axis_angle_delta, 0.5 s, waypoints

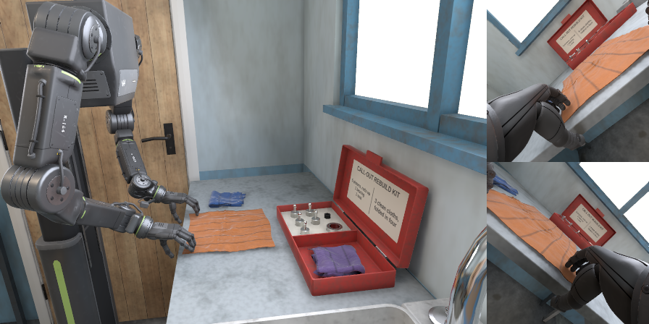R 221 -74 5, 37 0 -93, 93 0 37, 55, tips 13 6 105, 18 73 105, 3 74 105, -11 73 103, -23 75 92. L 225 145 5, 37 0 -93, -93 -1 -37, 55, tips 12 -5 105, 18 -73 105, 3 -73 105, -11 -74 102, -23 -75 92. Base. Camera 348 -926 514, 8 96 -28, 99 -9 -5

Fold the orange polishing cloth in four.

right position: 0.0 -0.1 -0.7; rotation: -0.83 -0.56 -0.02 0.1; gripper: 5.6; thumb: 0.0 0.0 0.0; index: -0.1 0.1 0.1; middle: 0.0 0.0 0.0; ring: 0.0 -0.1 0.0; little: 0.0 0.1 0.0
left position: 0.1 0.0 -0.6; rotation: 0.56 0.82 0.12 0.1; gripper: 5.5; thumb: 0.0 0.0 0.0; index: 0.0 0.0 0.0; middle: 0.0 0.0 0.0; ring: 0.0 0.0 0.0; little: 0.0 0.0 0.0
base: 0.0 0.0 0.0
